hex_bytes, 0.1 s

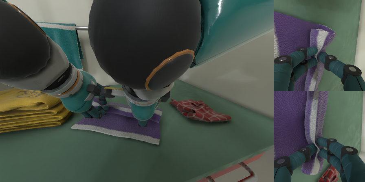R 20 165 238, 7 73 68, 7 -69 72, 0, tips 0 -13 145, 12 4 148, -12 4 147. L -112 163 260, 9 73 68, 8 -68 72, 0, tips 0 7 146, 12 -11 146, -12 -10 146. Base. Head 0 24. Camera 1073, 0 41 91, 100 0 0

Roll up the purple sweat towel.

7FF7CD7F87F37F87F9FFF8008008008008008008008008007FE7CB7F9800800800FFF800800800800800800800800800800800800800800
